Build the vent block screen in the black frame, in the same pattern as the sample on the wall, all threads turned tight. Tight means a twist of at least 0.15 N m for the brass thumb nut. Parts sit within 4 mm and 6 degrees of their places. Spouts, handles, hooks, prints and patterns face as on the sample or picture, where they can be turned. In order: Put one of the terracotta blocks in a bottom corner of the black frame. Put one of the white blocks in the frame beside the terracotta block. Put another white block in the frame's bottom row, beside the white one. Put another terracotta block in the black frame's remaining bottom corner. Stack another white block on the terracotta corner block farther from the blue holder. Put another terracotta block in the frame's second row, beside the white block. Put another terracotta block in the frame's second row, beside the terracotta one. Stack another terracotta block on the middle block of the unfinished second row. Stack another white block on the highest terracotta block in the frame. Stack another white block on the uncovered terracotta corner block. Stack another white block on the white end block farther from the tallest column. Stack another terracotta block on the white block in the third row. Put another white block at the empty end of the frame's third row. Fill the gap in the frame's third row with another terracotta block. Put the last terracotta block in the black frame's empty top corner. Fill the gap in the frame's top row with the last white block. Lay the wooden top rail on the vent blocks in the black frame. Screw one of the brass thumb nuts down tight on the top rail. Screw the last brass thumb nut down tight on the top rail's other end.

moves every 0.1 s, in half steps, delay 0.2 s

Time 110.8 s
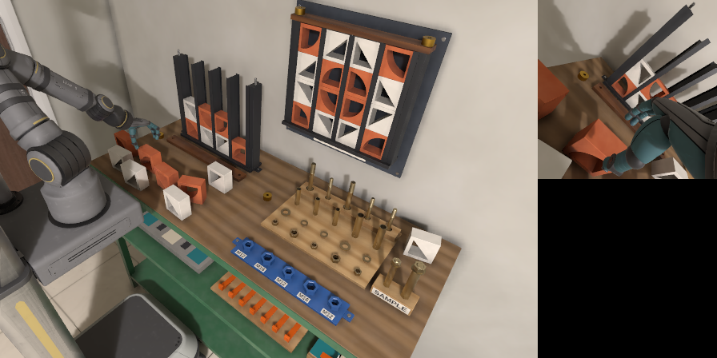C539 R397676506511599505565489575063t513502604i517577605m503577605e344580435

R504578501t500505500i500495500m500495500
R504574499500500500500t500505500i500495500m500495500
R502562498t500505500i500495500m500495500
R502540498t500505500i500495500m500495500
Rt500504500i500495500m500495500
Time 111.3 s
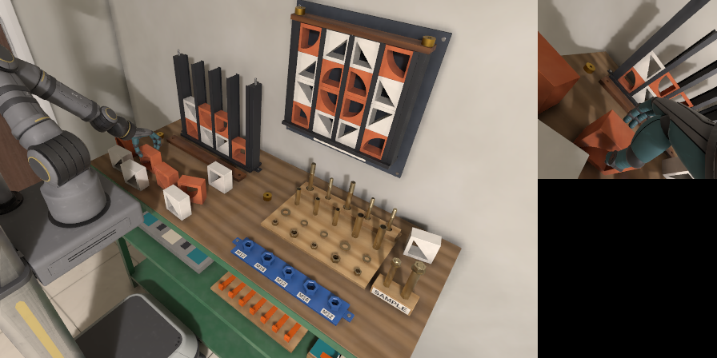C539 R398689507511599505565489575047t513509604i517569605m503569605e341588445

Rt500504500i500495500m500495500
Rt500504500i500495500m500495500
R502500500t500504500i500495500m500495500
Rt500504500i500495500m500495500
Rt500504500i501500500m500495500
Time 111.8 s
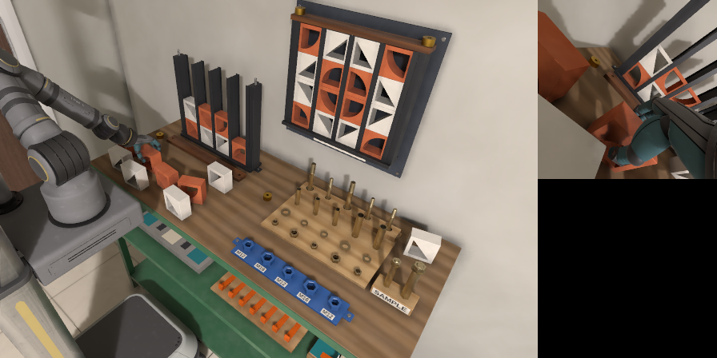C539 R398693506511599505565489575034t513515604i517561605m503561605e341590447

Rt500504500m500495500
Rt500499500i500502500m500495500
Rt500499500m500495500
Rm500495500
Rm500495500
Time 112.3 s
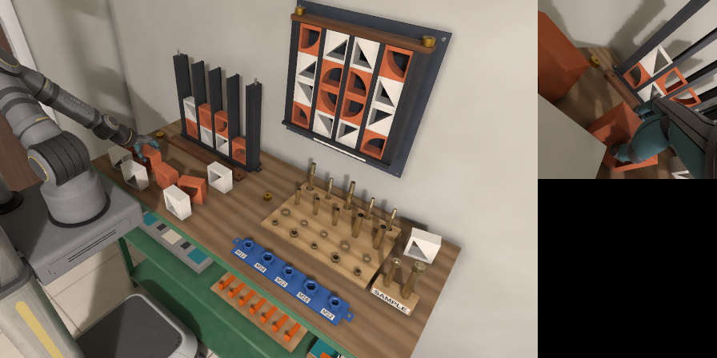C539 R397693506511599505565489575027t513518605i518561605m503554605e341590447

Rm500495500
Rt500504500i500498500m500500499
R502486500t501508499i500495499m500499499
R502462500t501509498
R502438502t500506499
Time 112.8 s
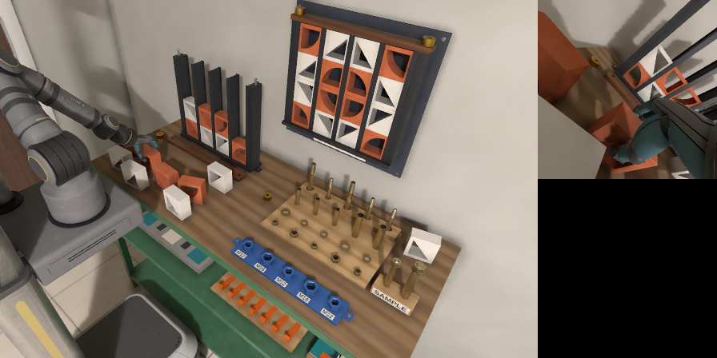C539 R397693507511599505565489575024t513518605i517560605m503550605e341590446

R503422506t500505499i500496499m500498499
R506408517t500505499m500497499
R511394528t500507498i500495499
R518378535t500508498
R526368536i500495499
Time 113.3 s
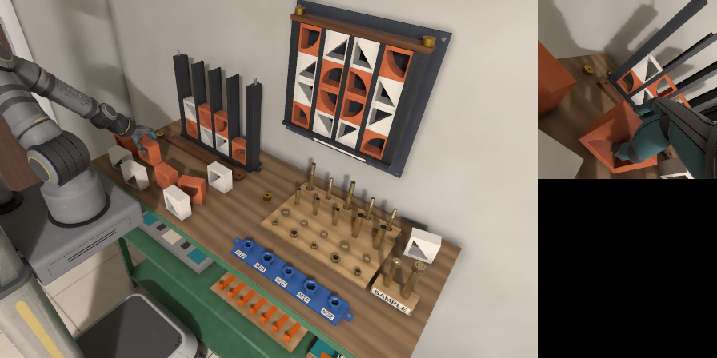C539 R398680508511599505565489575021t513521604i518559605m503549605e345581438

R536362535t500508499i500494499m500496499e561446453
R542360532e566450458
R550360531e567456464
R555362529e566464470
R561364530
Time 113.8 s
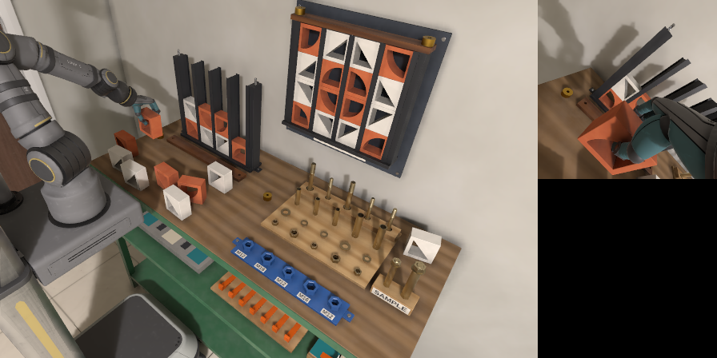C539 R403654515511599505565490575019t513522604i518558605m503548605e356570429

R565368531
R570370535
R574374538
R581378545
R586386550
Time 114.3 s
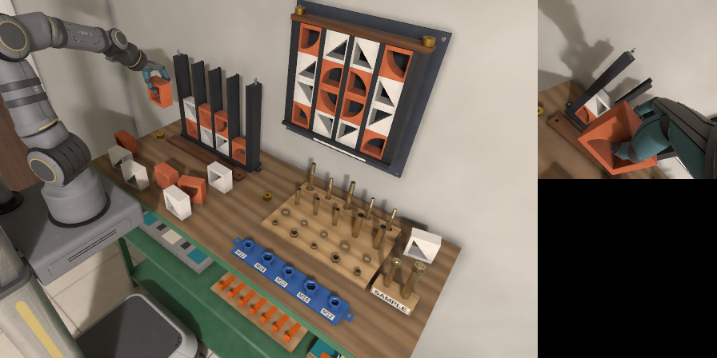C539 R415628522511599504565490575019t513522604i518558605m503548605e369566427

R591398558
R594416569
R597440577
R596464583
R589486578
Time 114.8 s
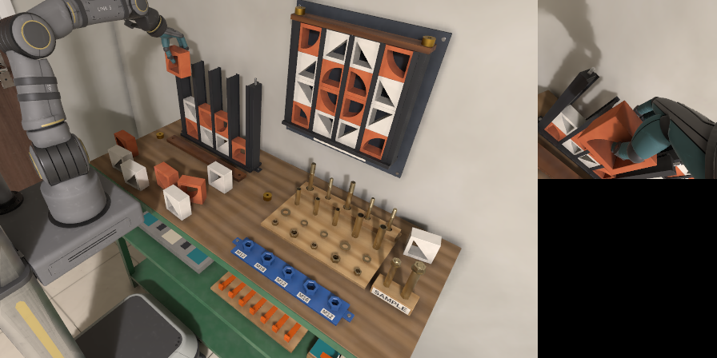C539 R432607533511599504565490575019t513522604i518558605m503548605e375570443

R572500568
R552506547
R531504526
hold
R506498503
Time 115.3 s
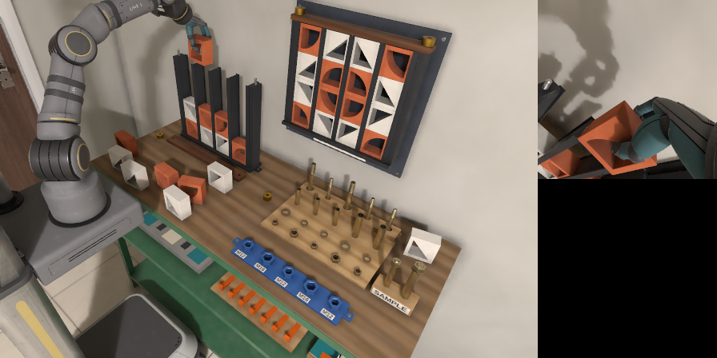C539 R446605547511599504565490575019t513522604i518558605m503548605e387582459

hold
hold
R503498496504494499500
R503502492506488497500
R503512492
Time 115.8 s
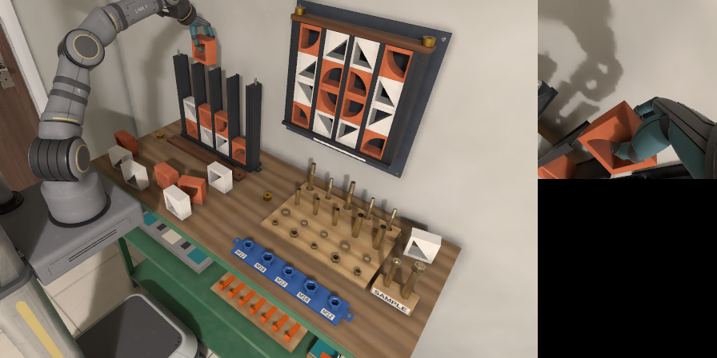C539 R447606548511599505565489575019t513522604i518558605m503548605e388582459

R503520492
R503530496500498498500
R503530496
R502522498
R503512496
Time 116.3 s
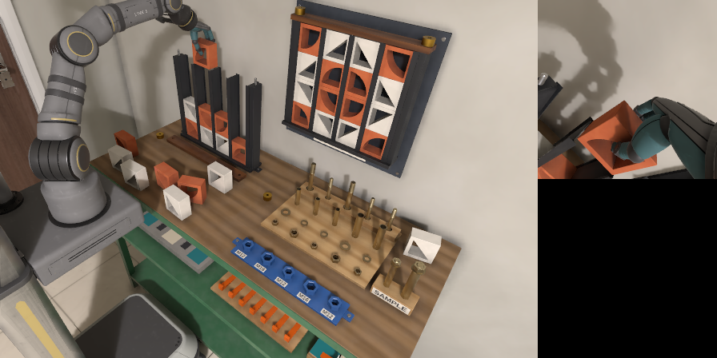C539 R447610547512599508561486578019t513522604i518558605m503548605e385579456

hold
hold
hold
hold
R500520500500500498500
R500546500498500498500
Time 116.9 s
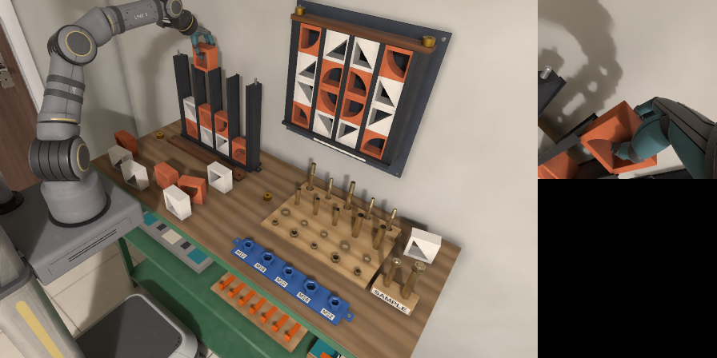C539 R448612547513599507561486578019t513522604i518558605m503548605e385579456

R500576502
R500596500498500498500e480510512
R500610500
R500616498t499508498i500494499m501498499
R500610498
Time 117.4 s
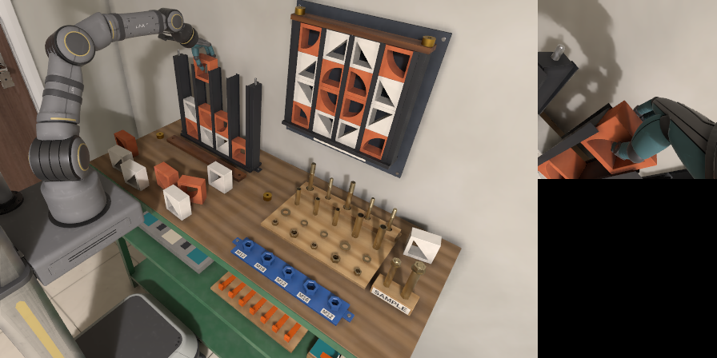C539 R447626547514599507561486578019t513522604i518558605m503548605e382580458

R500602498
R500582498
R500564498
R500544498
R500530498
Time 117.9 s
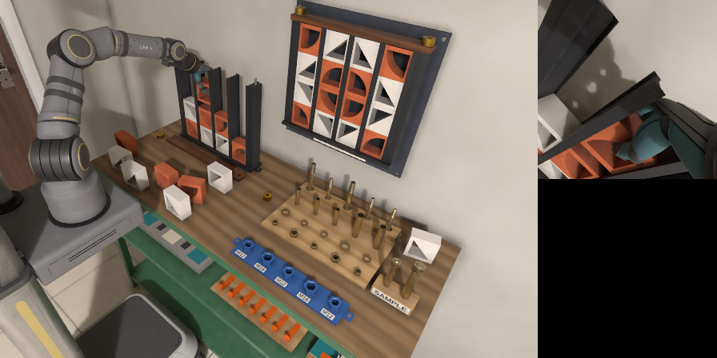C539 R447646547514599507561486578018t512522604i518558605m504549605e382584461

R500518498
Rt502507499m500497499
hold
hold
hold
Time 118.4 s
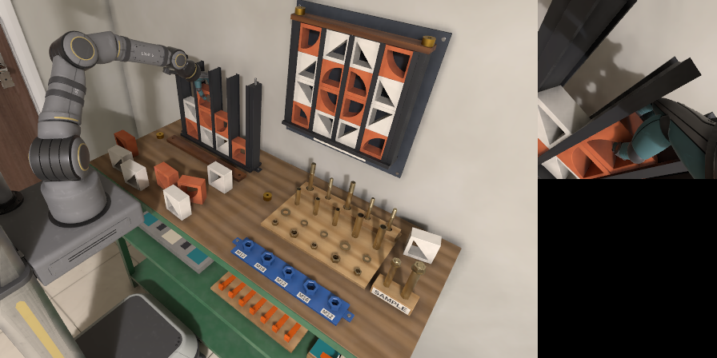C539 R447650547514599507561486578018t512522604i518558605m504549605e382585462

hold
hold
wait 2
Re515494494
Re526488487
Re532484484
